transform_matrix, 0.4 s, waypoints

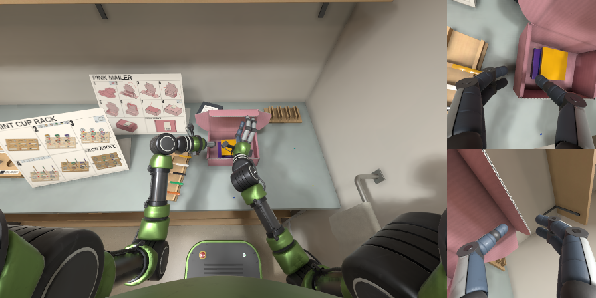R 580 -90 231, 93 -19 32, -37 -35 86, 46, tips 0 -32 146, 12 31 146, -12 32 146. L 542 86 104, 43 -21 -87, 5 -96 26, 45, tips 0 32 145, 12 -30 147, -12 -31 146. Base. Head 0 58. Camera 101 0 800, 53 0 -85, 0 -100 0
right matrix: 0.054 -0.367 0.929 0.580 0.918 -0.347 -0.191 -0.090 0.392 0.863 0.318 0.231; gripper: 0.046; thumb: 0.000 -0.032 0.146; index: 0.012 0.031 0.146; middle: -0.012 0.032 0.146
left matrix: 0.899 0.050 0.435 0.542 0.157 -0.964 -0.214 0.086 0.409 0.261 -0.875 0.104; gripper: 0.045; thumb: 0.000 0.032 0.145; index: 0.012 -0.030 0.147; middle: -0.012 -0.031 0.146
base: 0.000 0.000 0.000
head: -0.001 1.012

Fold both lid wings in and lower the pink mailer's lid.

right matrix: 0.189 -0.337 0.922 0.571 0.479 -0.788 -0.386 -0.131 0.857 0.515 0.013 0.239; middle: -0.012 0.031 0.146
left matrix: 0.750 0.461 0.474 0.582 0.535 -0.845 -0.025 0.136 0.389 0.272 -0.880 0.196; thumb: 0.000 0.031 0.145; index: 0.012 -0.031 0.147; middle: -0.012 -0.031 0.147
